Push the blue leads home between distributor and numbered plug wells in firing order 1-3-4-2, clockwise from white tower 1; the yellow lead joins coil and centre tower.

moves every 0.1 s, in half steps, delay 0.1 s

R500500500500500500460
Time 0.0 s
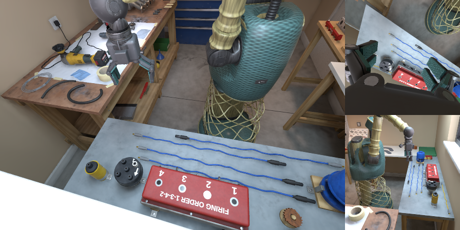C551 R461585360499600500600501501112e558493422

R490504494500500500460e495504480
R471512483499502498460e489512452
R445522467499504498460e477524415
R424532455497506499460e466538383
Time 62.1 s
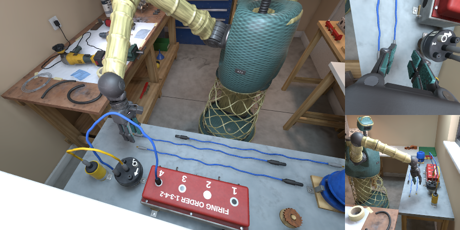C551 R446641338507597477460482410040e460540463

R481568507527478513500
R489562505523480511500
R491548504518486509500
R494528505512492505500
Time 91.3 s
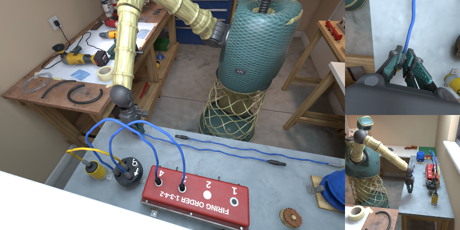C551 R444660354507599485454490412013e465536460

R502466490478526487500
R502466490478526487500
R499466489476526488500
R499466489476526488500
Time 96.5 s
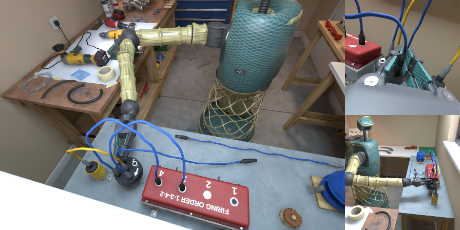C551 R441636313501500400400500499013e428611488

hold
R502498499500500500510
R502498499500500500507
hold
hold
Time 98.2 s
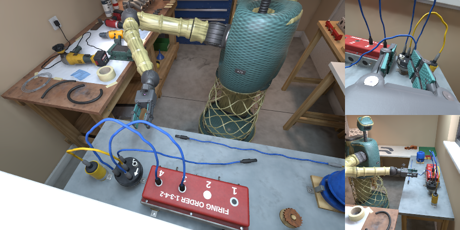C551 R461624341489514402402512513040e431591510

R590504484527522478500
R596504481525522478500
R597504480525522478500
R596506481525522478500
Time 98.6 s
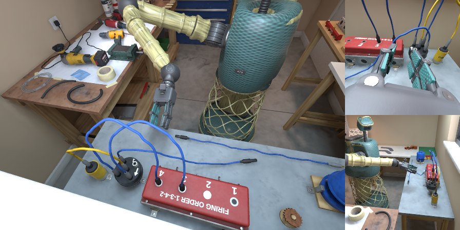C551 R483625338476536410409525534040e439566487

R593502480523522479500
R593504480523522479500
R594502482523522479500
R595502484525522478500
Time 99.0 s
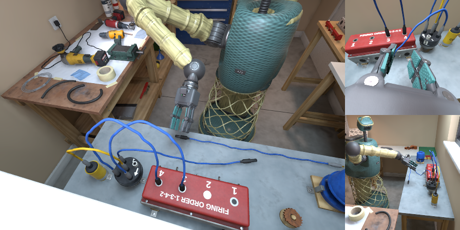C551 R500626335470552420420531551040e449554470

R592502483525522478500
R592504483523522479500
R594504482522522478500
R594504482522520478500
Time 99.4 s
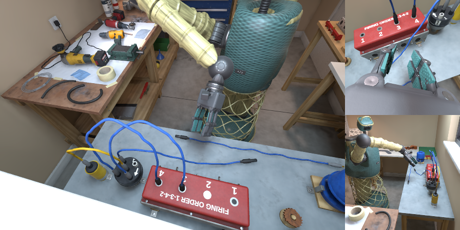C551 R521626331467570437435532569040e464543451

R592502483523520479500
R592502483523522479500
R592504483522522478500
R589508482522520478500
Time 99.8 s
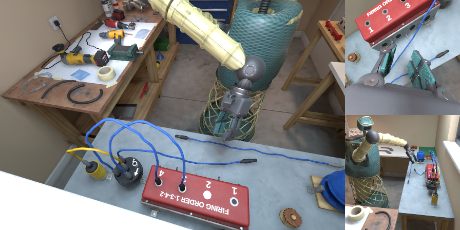C551 R541627327471585455453528584040e477540434

R586512484522520478500e544522431
R578520486523522479500e536532433
R571532485523522479500e533538436
R568552484521520478500
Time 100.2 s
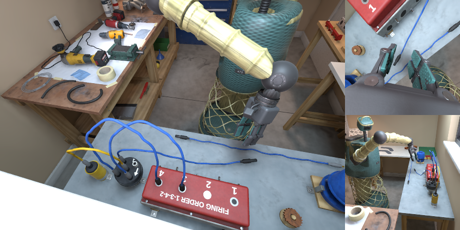C551 R560630324480595475471519594040e487544419

R565570483519518479500
R553588485518518482500
R538598486516516483500
R524586490513512487500
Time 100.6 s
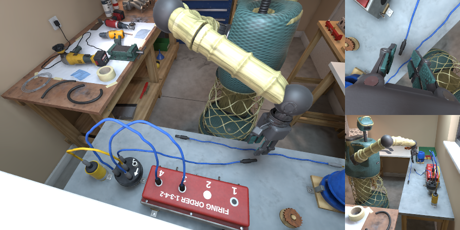C551 R574644320492599492488507599040e494555405

R514562493509510491500
R508532498504506494500
R503510501
hold
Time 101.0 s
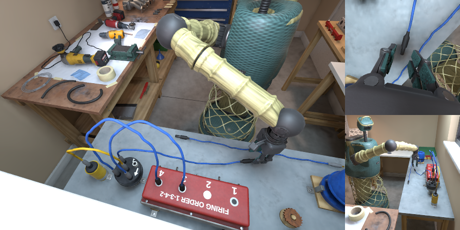C551 R578659318500600500496500600040e494566398

hold
R490510498500498500500
R475520499
R459532498500496500500
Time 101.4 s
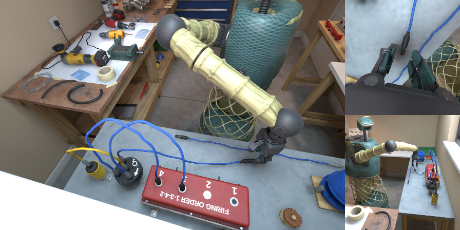C551 R576660318500600500495500600040e493567399

R453540499
R462544499500496500500
R477540498e483526497
R491532500e493520495
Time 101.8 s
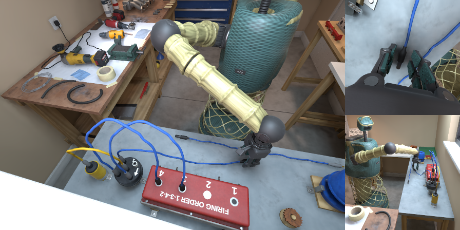C551 R568668318500600500492500600040e488571400

R498522501e500510496
Re501506497
R500500500
R500500500
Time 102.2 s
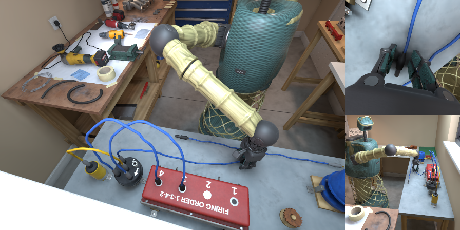C551 R567672318500600500492500600040e487574399

R500500500501500502460
hold
R502500499500500500500
hold
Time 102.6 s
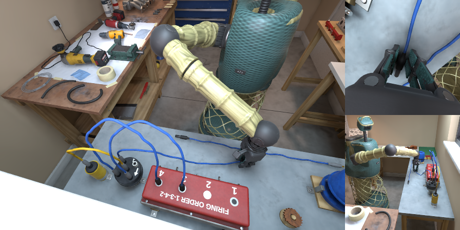C551 R566673318499600500492500600017e488574399

hold
hold
hold
R500476500498500501500
